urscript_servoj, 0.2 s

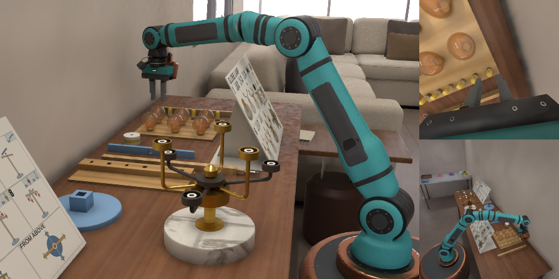R joints 6 28 71 0 80 80, 930 -97 84, 0 0 -100, 100 6 0, 31. Base. Camera -48 1437 537, 42 -85 -32, -89 -45 2
servoj([0.1111, 0.4967, 1.2438, 0.0000, 1.4001, 1.4022])
rq_move(183)
set_base([0.000, 0.000, 0.0000])

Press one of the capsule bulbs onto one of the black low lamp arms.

servoj([0.1105, 0.4980, 1.2573, 0.0002, 1.3855, 1.4028])
